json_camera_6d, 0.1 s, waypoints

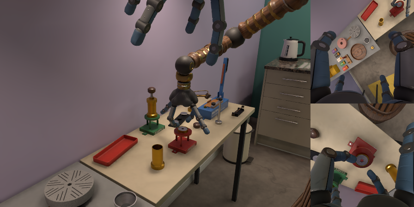R 130 97 1148, 1 93 36, -77 24 -60, 51, tips 0 -35 165, 144 0 159, 0 35 165, -144 0 160. L 29 -154 514, -35 76 55, 54 -32 78, 195, tips 0 110 179, 110 0 179, 0 -110 179, -110 0 179. Base. Camera 627, -1 -93 -36
{"right": {"position": [0.130, 0.097, 1.148], "rotation": [0.643, 0.270, -0.717, -0.766, 0.242, -0.596], "gripper": 0.051, "thumb": [0.000, -0.035, 0.165], "index": [0.144, 0.000, 0.159], "middle": [0.000, 0.035, 0.165], "ring": [-0.144, 0.000, 0.160]}, "left": {"position": [0.029, -0.154, 0.514], "rotation": [-0.770, -0.566, 0.294, 0.535, -0.322, 0.781], "gripper": 0.195, "thumb": [0.000, 0.110, 0.179], "index": [0.110, 0.000, 0.179], "middle": [0.000, -0.110, 0.179], "ring": [-0.110, 0.000, 0.179]}, "base": [0.000, 0.000, 0.000]}

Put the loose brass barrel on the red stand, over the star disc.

{"right": {"position": [0.131, 0.094, 1.147], "rotation": [0.642, 0.262, -0.720, -0.766, 0.242, -0.595], "gripper": 0.052, "thumb": [0.000, -0.035, 0.164], "index": [0.147, 0.000, 0.157], "middle": [0.000, 0.036, 0.165], "ring": [-0.147, 0.000, 0.156]}, "left": {"position": [0.029, -0.154, 0.515], "rotation": [-0.770, -0.567, 0.294, 0.535, -0.322, 0.781], "gripper": 0.195, "thumb": [0.000, 0.110, 0.179], "index": [0.110, 0.000, 0.179], "middle": [0.000, -0.110, 0.179], "ring": [-0.110, 0.000, 0.179]}, "base": [0.000, 0.000, 0.000]}
